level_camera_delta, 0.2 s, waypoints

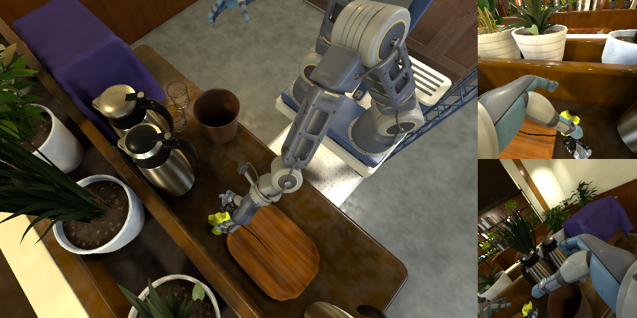R -45 473 622, -14 15 -98, -99 2 15, 81, tips 13 -10 103, 18 89 104, 3 90 105, -11 90 102. L -63 690 128, -66 72 21, 22 -7 97, 81, tips 12 10 103, 20 -89 104, 5 -89 105, -8 -34 56. Camera 877, -3 92 38, 100 3 0

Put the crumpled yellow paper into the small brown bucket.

R500500500500500500500 L495591480496498508500t500500500i500500500m500500500r500500500
